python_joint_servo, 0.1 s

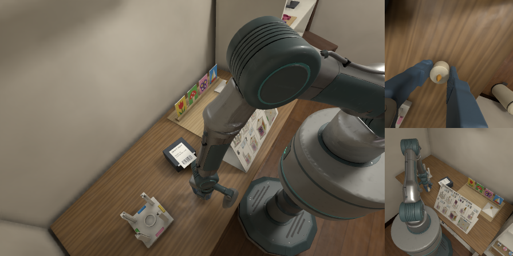R joints -51 56 112 -2 11 -47, 331 369 39, 0 -1 -100, -98 -18 0, 36. Torso joints 330. Base. Camera 178 533 823, 44 -40 -80, -76 -65 -9
arm.servo_j([-0.891, 0.981, 1.961, -0.040, 0.198, -0.822])
arm.gripper.move(0.036)
torso.move(0.330)
base.move(0.000, 0.000, 0.000)

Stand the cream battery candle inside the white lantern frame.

arm.servo_j([-0.895, 0.887, 1.985, -0.029, 0.270, -0.824])
arm.gripper.move(0.026)
